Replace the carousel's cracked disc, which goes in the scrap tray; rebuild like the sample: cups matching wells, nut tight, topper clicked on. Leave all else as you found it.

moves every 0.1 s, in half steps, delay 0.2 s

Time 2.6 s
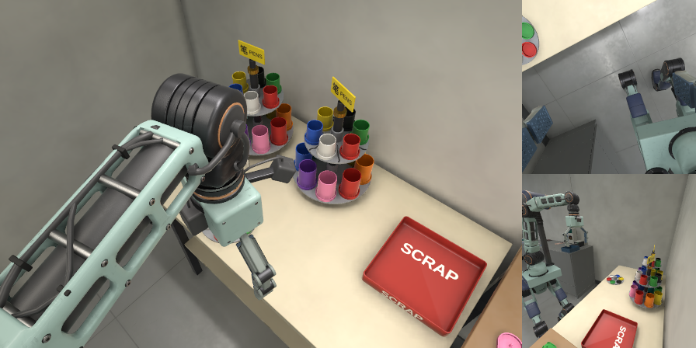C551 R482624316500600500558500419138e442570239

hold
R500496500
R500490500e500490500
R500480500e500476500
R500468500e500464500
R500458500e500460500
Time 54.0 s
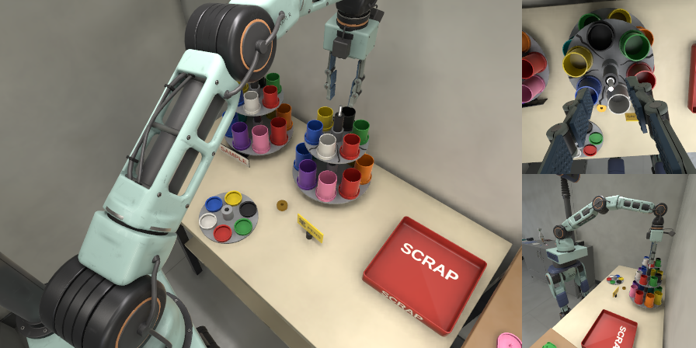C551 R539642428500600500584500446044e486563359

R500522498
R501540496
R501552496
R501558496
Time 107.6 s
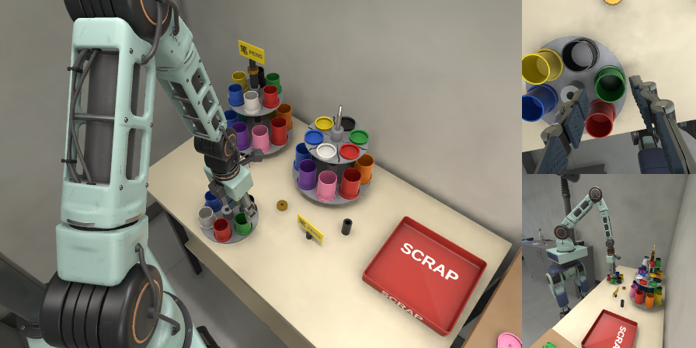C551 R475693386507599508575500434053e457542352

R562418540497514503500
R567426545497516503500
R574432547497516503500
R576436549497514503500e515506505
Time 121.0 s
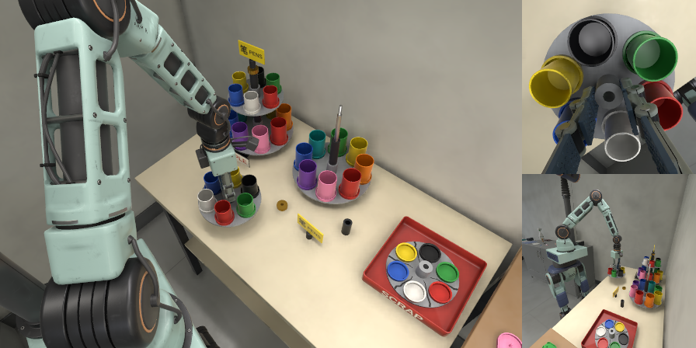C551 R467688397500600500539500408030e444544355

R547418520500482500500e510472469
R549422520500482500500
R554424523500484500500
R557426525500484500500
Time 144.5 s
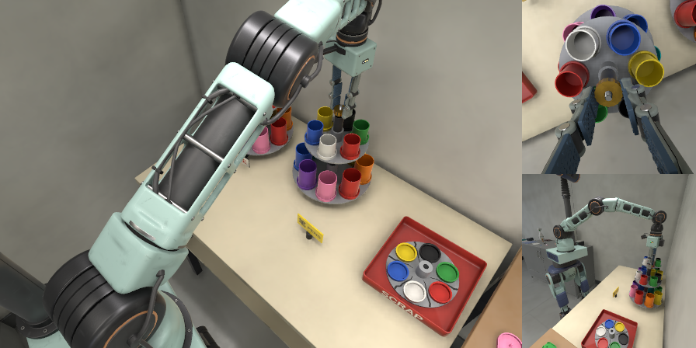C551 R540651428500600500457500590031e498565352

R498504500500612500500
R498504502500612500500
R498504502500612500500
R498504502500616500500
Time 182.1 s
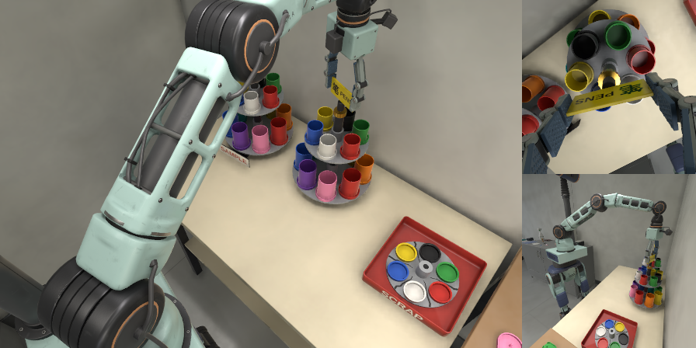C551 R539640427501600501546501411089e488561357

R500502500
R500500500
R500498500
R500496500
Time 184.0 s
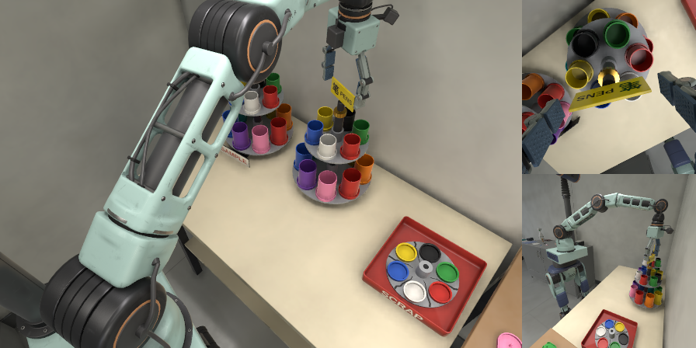C551 R539636427500600500546500411114e488561357

R476434466
R461442441
R449454425
R448470423
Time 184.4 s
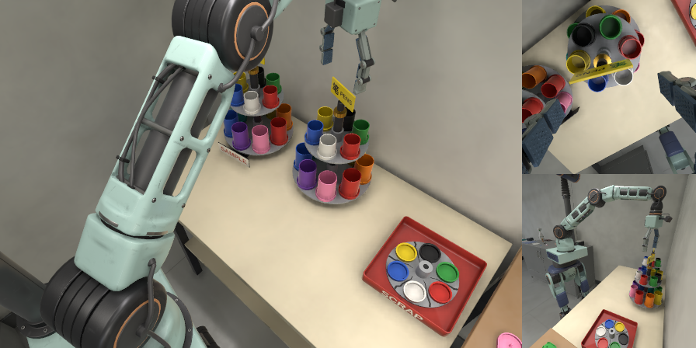C551 R536622422500600500546500411114e485554353

R455482434
R469492453
R482496473
R491500488
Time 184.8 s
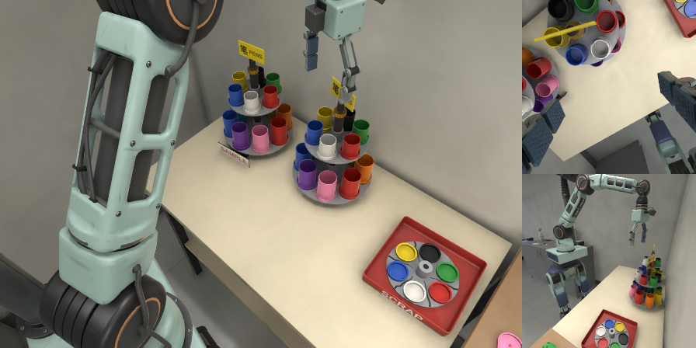C551 R525616407500600500546500411114e475535338

R497500497
hold
hold
hold
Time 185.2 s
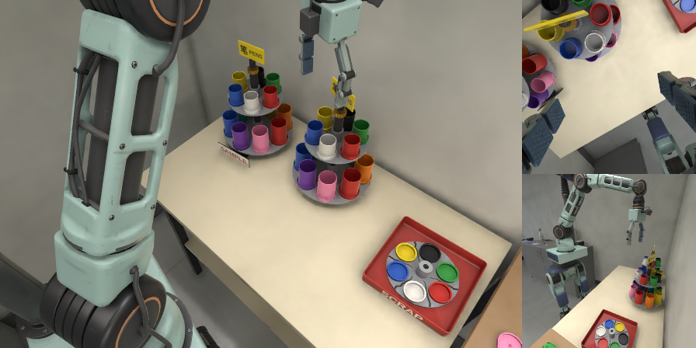C551 R524616405500600500547500411114e472532335

hold
hold
hold
hold
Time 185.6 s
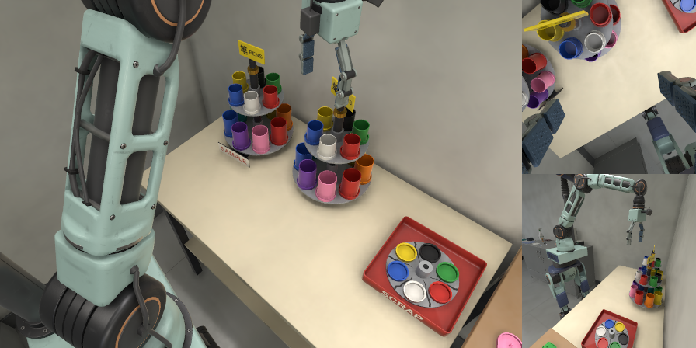C551 R524616405500600500546500411114e473532335

hold
hold
hold
hold
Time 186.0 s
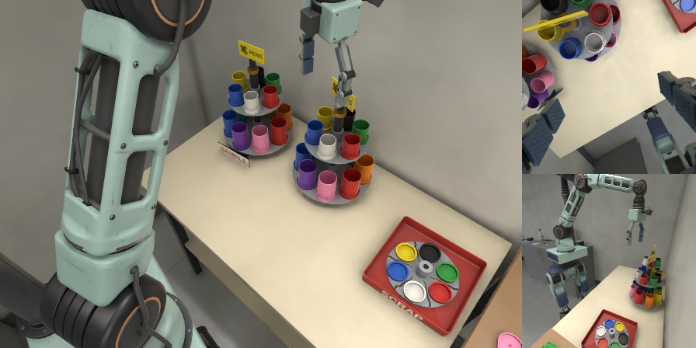C551 R524616405500600500546500411114e473532335

done
